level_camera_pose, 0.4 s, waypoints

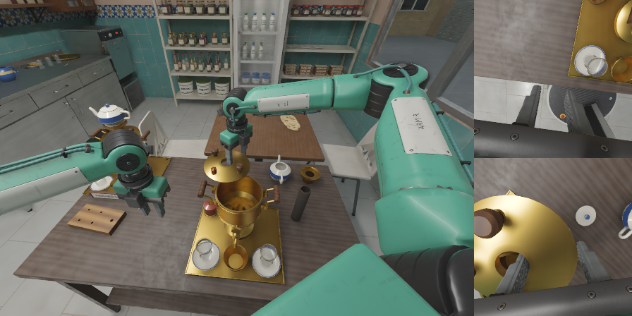R 0 445 531, 0 100 2, 69 -2 72, 63. L -225 444 298, -1 100 0, 99 1 -13, 33. Base. Head -27 40. Camera 1434, 0 65 76, 100 0 0
R500611383500600502569498572063 L444611325499600500599501487033 B500500500 E500500

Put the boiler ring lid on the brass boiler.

R504613366499600501512499599049
